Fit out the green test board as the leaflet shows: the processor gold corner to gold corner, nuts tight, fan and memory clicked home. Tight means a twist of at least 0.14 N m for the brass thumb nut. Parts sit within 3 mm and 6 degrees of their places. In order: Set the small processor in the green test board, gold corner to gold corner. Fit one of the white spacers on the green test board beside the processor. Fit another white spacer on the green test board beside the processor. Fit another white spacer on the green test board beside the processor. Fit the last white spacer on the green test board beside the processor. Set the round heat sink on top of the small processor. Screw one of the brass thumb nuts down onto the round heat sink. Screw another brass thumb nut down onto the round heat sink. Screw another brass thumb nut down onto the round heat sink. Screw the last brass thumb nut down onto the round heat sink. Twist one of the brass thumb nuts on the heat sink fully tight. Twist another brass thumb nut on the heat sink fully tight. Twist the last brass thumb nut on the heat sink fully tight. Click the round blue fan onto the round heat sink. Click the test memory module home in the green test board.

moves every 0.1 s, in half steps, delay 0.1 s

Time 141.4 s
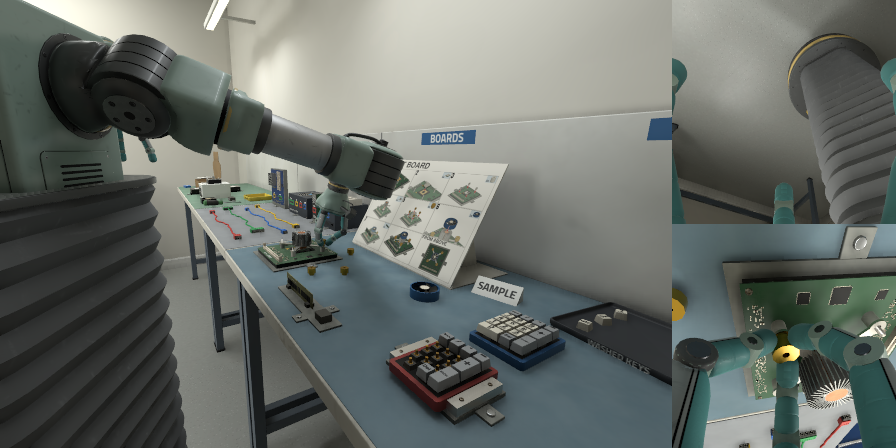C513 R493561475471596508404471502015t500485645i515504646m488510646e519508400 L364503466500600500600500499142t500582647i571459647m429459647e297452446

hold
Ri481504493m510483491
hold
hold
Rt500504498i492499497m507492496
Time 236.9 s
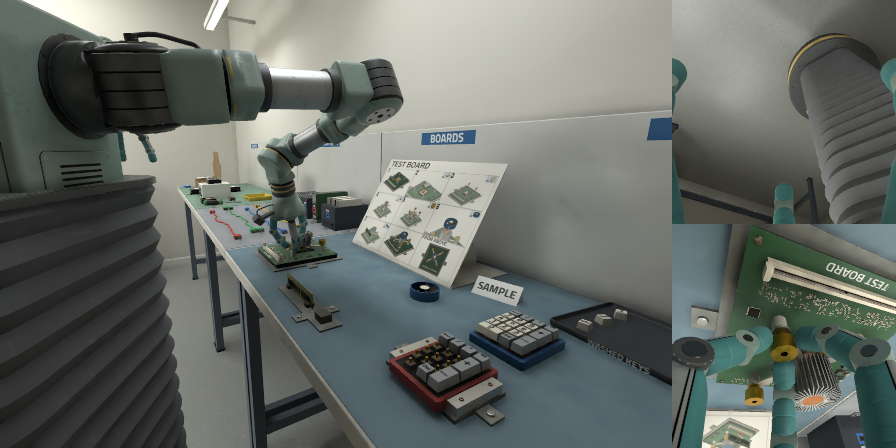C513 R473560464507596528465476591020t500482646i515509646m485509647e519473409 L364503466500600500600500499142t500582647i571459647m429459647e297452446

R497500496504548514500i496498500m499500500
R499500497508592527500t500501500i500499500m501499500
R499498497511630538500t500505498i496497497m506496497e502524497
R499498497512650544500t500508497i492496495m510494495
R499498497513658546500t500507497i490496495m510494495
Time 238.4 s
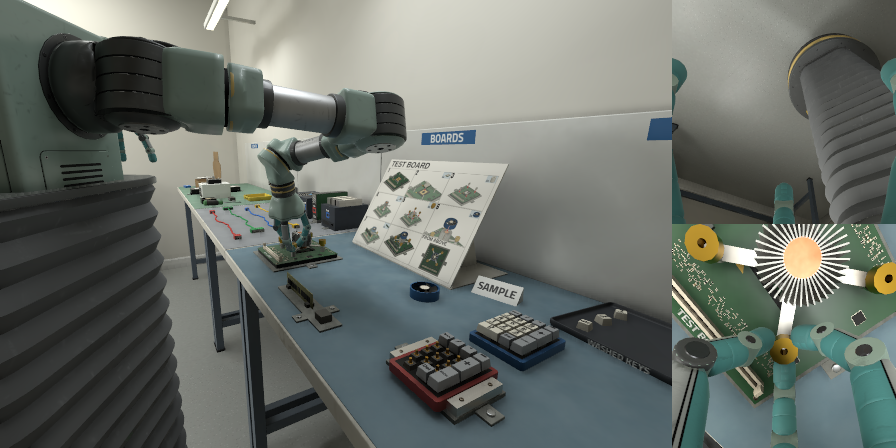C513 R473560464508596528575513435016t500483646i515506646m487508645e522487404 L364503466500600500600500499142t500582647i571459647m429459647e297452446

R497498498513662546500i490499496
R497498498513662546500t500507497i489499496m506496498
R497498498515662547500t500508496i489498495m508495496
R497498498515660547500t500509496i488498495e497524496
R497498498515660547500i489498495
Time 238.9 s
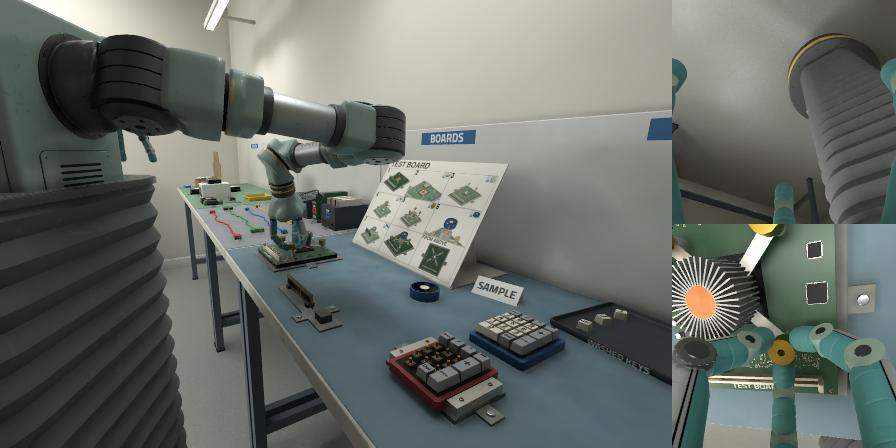C513 R473561464508596528475529408016t500483646i513505645m486508646e522492403 L364503466500600500600500499142t500582647i571459647m429459647e297452446

R497496498515660547500
R497496498515662547500
R497496501515662547500i491499497m509494495
R497498501515662547500
R497498501515660547500m510493494
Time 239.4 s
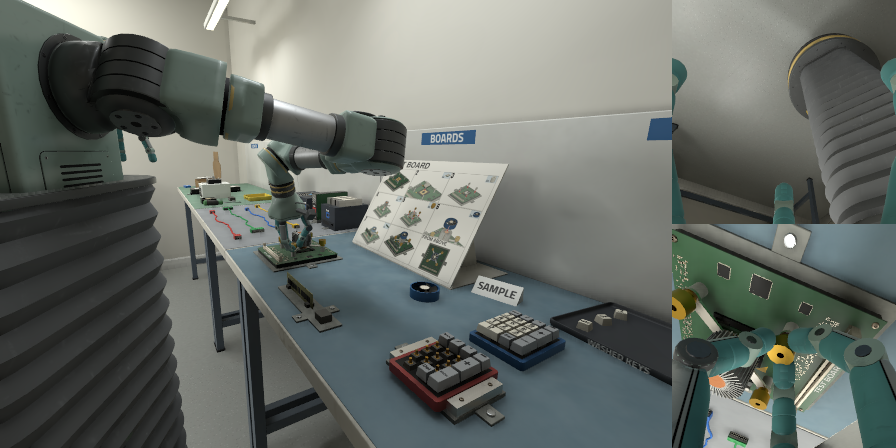C513 R473561463508596528403513481015t500484646i512505645m485509647e521497401 L364503466500600500600500499142t500582647i571459647m429459647e297452446

R497498501515660547500
R497498501515660547500e491536495
R500498500513654546500
R500498500511616534500
hold
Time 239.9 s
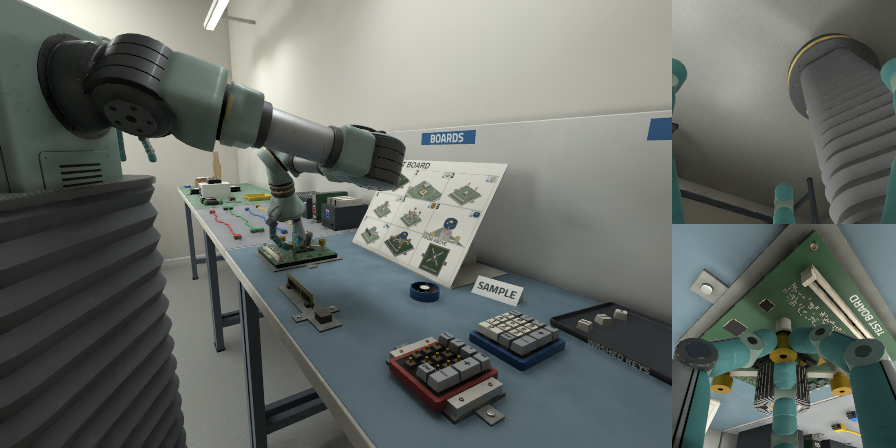C513 R473561463507596528435484574015t500486645i513506645m485510647e520504400 L364503466500600500600500499142t500582647i571459647m429459647e297452446

hold
Rt500505498i489499496m510490494
hold
hold
R500494500500500500500t500503499i492499497m509492495
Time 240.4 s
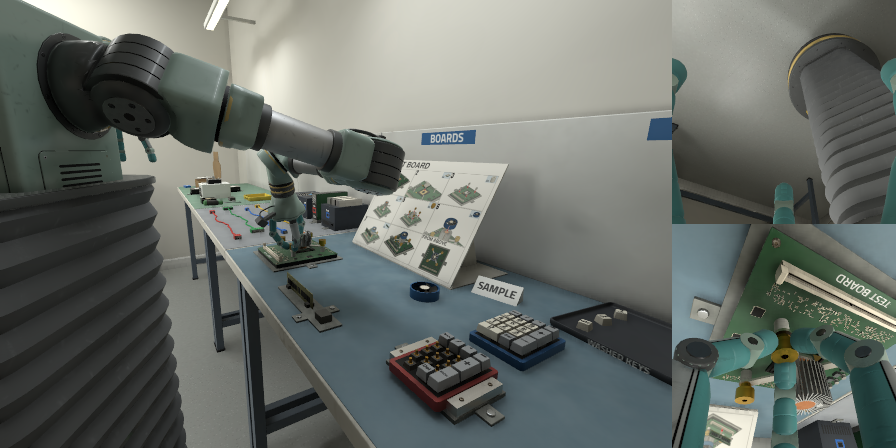C513 R473561463508596528453479586015t500486645i513507646m485510647e520506399 L364503466500600500600500499142t500582647i571459647m429459647e297452446

R500494500501492498500t500501500i497499499m503498499
R500492500496454486500t500499500i501500500m500501500
R500494500494406474500t500498500i502501500m498501500
R499494502490368460500t500497500i502501500m498501500
R498496499489348455500m498502499
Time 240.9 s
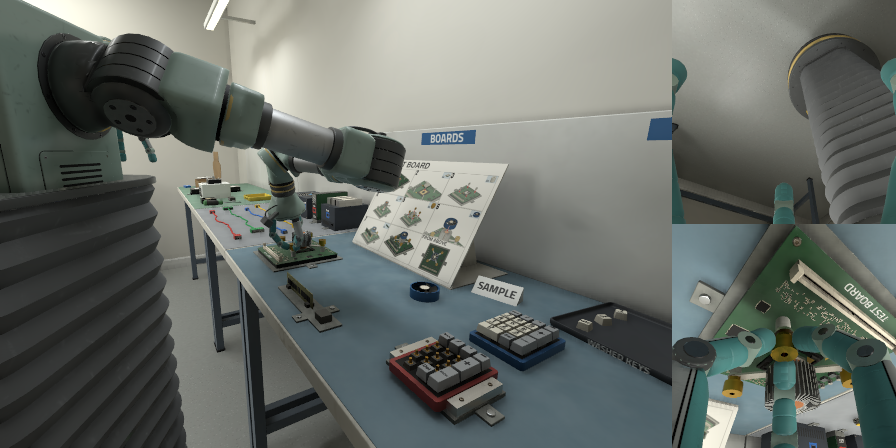C513 R473560463507596528432484572019t500483645i515508646m484509647e520505399 L364503466500600500600500499142t500582647i571459647m429459647e297452446

R498496499488342452500e503464515
R498498499487340454500t500501500i501500499
R499496497487340454500
R499496497487338454500
R499496497488338452500t500501499
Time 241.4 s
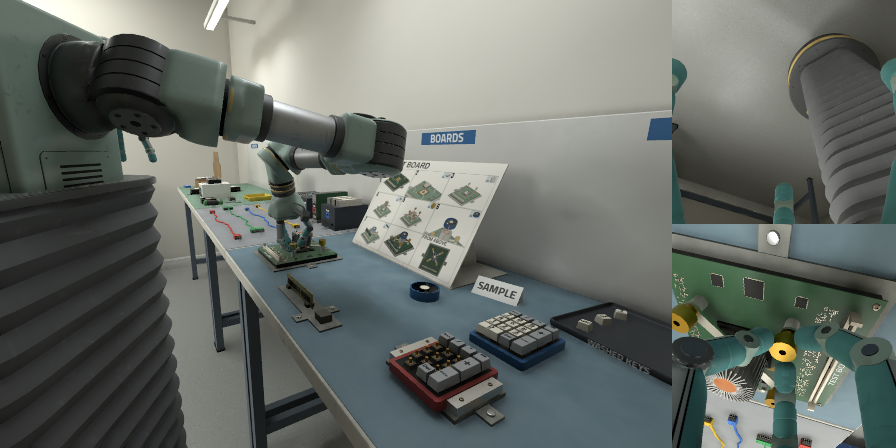C513 R473560464507596528403514478022t500483645i516509646m482512647e521498401 L364503466500600500600500499142t500582647i571459647m429459647e297452446

R497496498488338452500
R497498498486340451500t500501499e497472517
R497498498486340451500
R498498499486340451500
R499496497487338454500
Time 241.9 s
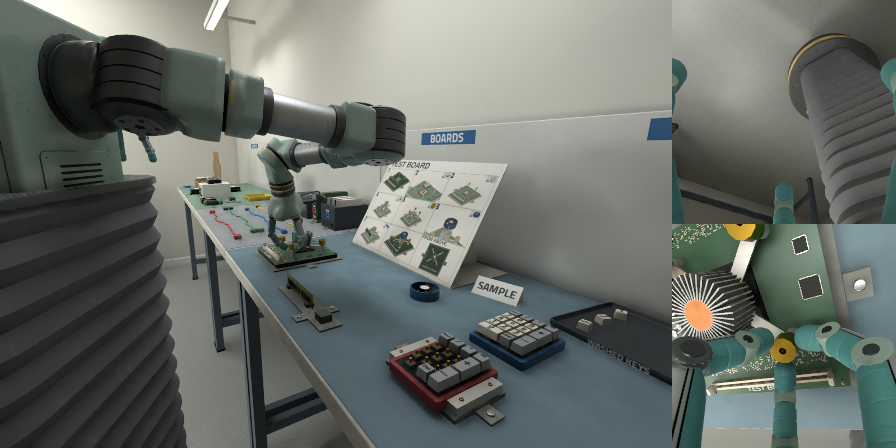C513 R473560464508596528478529407022t500483645i516509645m482512647e522493403 L364503466500600500600500499142t500582647i571459647m429459647e297452446

R497496496487338454500t500502499
R499496497487338454500e499470511
R497496496488338452500
R497498496488340452500
R499498497488340452500t500502500
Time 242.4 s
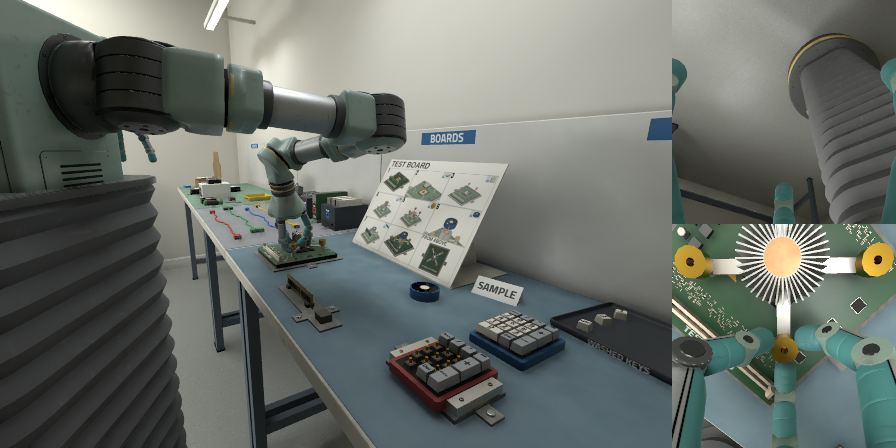C513 R473560464508596528577512437022t500483644i516509645m482512647e522487404 L364503466500600500600500499142t500582647i571459647m429459647e297452446

R499496497488340452500i499500500
R499496497486338451500
R499496497486338451500e493468517
R498498499485338453500
R498498499485340453500
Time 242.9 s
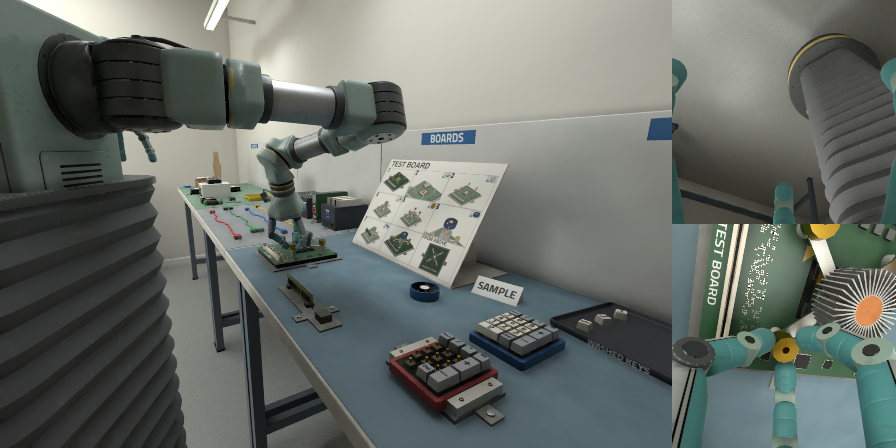C513 R473560464508596529591482536022t500484645i516510646m482512647e521483405 L364503466500600500600500499142t500582647i571459647m429459647e297452446

R499498497487340454500
R499496497488340452500
R499496497488338452500e491460516
R498496499487346454500t500500499i500499500
R498496499492386466500
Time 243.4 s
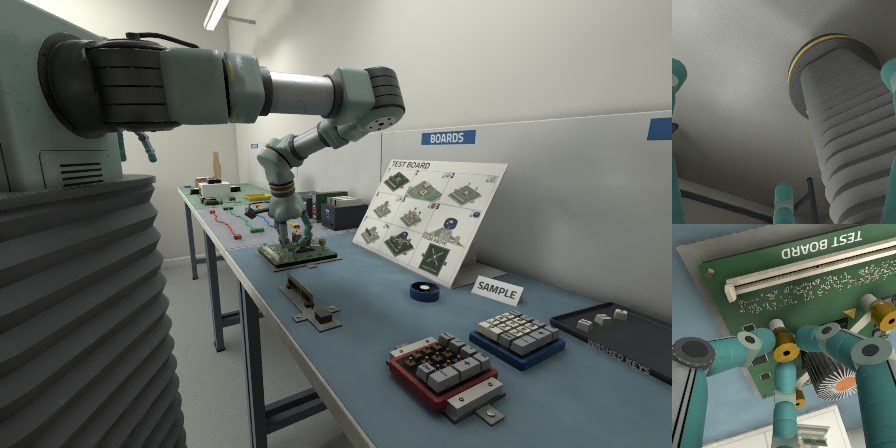C513 R473560463508596528507471596021t500484645i516509646m482512647e520477408 L364503466500600500600500499142t500582647i571459647m429459647e297452446

R498496499495432481500
R498496499498470492500
hold
hold
hold
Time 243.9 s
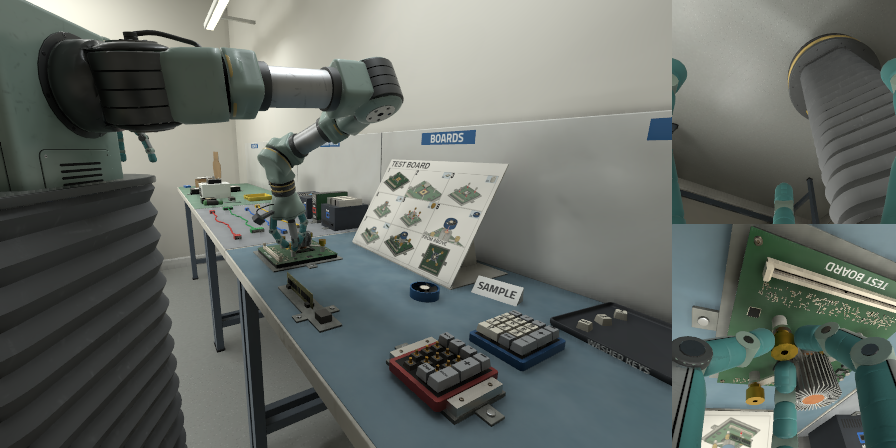C513 R473560464507596528466476591022t500483644i516508646m482512647e519473409 L364503466500600500600500499142t500582647i571459647m429459647e297452446

R497500496t500495502i498500501m503497500
Ri497499501m504497500
R497502496i496499501m504497500
R498502499501508503500t500498501i499500500m504497500
R498502499504546514500t500501500i497499499m502498499
R499502497506592526500t500504498i493496496m506496496
